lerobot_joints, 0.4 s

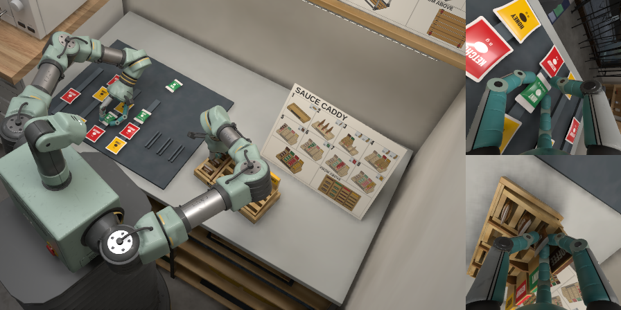R joints 96 17 -111 92 -121 77 -132, 564 -41 95, 24 3 -97, 96 15 24, 11, tips 0 -17 147, 9 8 146, -10 7 146. L joints 83 44 -117 71 -104 124 164, 375 358 38, -73 -8 -68, -68 -7 73, 33, tips 0 21 143, 25 -8 146, -25 -9 145. Torso joints 346. Base. Camera -181 -671 1575, 43 34 -84, 71 -70 9
{"right_j1.pos": 95.6, "right_j2.pos": 16.7, "right_j3.pos": -110.5, "right_j4.pos": 91.7, "right_j5.pos": -120.8, "right_j6.pos": 77.3, "right_j7.pos": -132.3, "right_grip.pos": 8, "right_thumb_x.pos": 0.0, "right_thumb_y.pos": -16.6, "right_thumb_z.pos": 146.8, "right_index_x.pos": 9.1, "right_index_y.pos": 8.0, "right_index_z.pos": 145.8, "right_middle_x.pos": -9.7, "right_middle_y.pos": 7.3, "right_middle_z.pos": 145.8, "left_j1.pos": 83.4, "left_j2.pos": 44.5, "left_j3.pos": -117.0, "left_j4.pos": 71.4, "left_j5.pos": -104.0, "left_j6.pos": 124.1, "left_j7.pos": 164.4, "left_grip.pos": 23, "left_thumb_x.pos": 0.0, "left_thumb_y.pos": 20.7, "left_thumb_z.pos": 143.5, "left_index_x.pos": 24.8, "left_index_y.pos": -8.1, "left_index_z.pos": 145.5, "left_middle_x.pos": -24.6, "left_middle_y.pos": -8.8, "left_middle_z.pos": 145.5, "t1.pos": 346.1, "forward.pos": 0.0, "left.pos": 0.0, "turn_left.pos": 0.0}

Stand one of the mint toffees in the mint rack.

{"right_j1.pos": 96.2, "right_j2.pos": 17.9, "right_j3.pos": -111.0, "right_j4.pos": 95.6, "right_j5.pos": -124.7, "right_j6.pos": 75.8, "right_j7.pos": -129.4, "right_grip.pos": 13, "right_thumb_x.pos": 0.0, "right_thumb_y.pos": -20.5, "right_thumb_z.pos": 147.0, "right_index_x.pos": 13.1, "right_index_y.pos": 9.7, "right_index_z.pos": 145.8, "right_middle_x.pos": -13.0, "right_middle_y.pos": 9.6, "right_middle_z.pos": 145.8, "left_j1.pos": 83.4, "left_j2.pos": 44.5, "left_j3.pos": -117.0, "left_j4.pos": 71.4, "left_j5.pos": -104.0, "left_j6.pos": 124.1, "left_j7.pos": 164.4, "left_grip.pos": 11, "left_thumb_x.pos": 0.0, "left_thumb_y.pos": 17.6, "left_thumb_z.pos": 142.3, "left_index_x.pos": 9.7, "left_index_y.pos": -5.0, "left_index_z.pos": 139.5, "left_middle_x.pos": -9.6, "left_middle_y.pos": -5.8, "left_middle_z.pos": 139.5, "t1.pos": 346.1, "forward.pos": 0.0, "left.pos": 0.0, "turn_left.pos": 0.0}
